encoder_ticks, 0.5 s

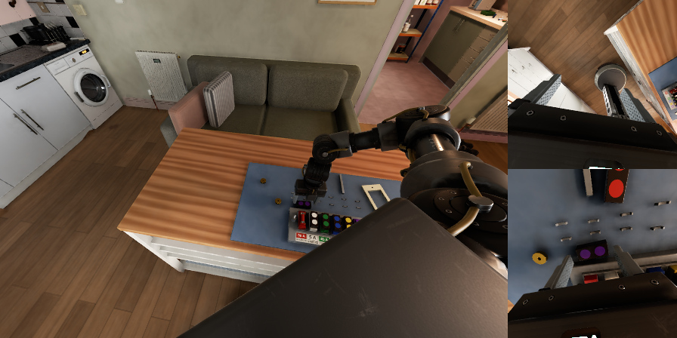R joints 66 64 -102 110 -61 -21 -14, 369 -421 50, 0 0 -100, -56 -83 0, 75. L joints -20 147 26 92 -79 51 122, 463 432 568, 0 0 -100, 0 -100 0, 110. Torso joints 868. Base. Head -29 50. Camera 118 -37 739, 57 -31 -76, -48 -88 0
2800,2771,883,3300,1353,1810,1889,75,1816,3720,2347,3097,1147,2633,3433,110,868,0,0,2048,1723,2615

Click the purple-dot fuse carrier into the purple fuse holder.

2771,2757,879,3268,1389,1801,1863,75,1816,3720,2347,3097,1147,2633,3433,110,868,0,0,2048,1723,2615
